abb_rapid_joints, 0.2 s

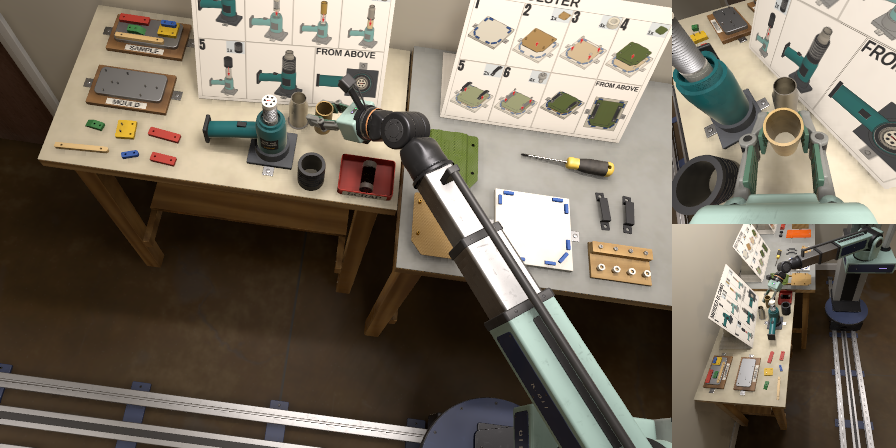R joints 55 92 115 115 33 -43 141, 607 -663 888, 73 -42 -54, -50 -87 0, 35. Torso joints 493. Base. Camera 566 11 1860, -2 -40 -92, -99 -12 7
MoveAbsJ [55.5,92.3,114.6,114.6,32.5,-42.5,140.6], vmax, fine, tool0;
g_MoveTo 34.5;
Set_torso [492.8];
Set_base [0.0,0.0,0.0];

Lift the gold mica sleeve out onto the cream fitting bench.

MoveAbsJ [55.5,91.5,114.1,114.1,32.8,-42.0,140.1], vmax, fine, tool0;
g_MoveTo 0.8;
Set_base [-0.1,0.0,0.0];
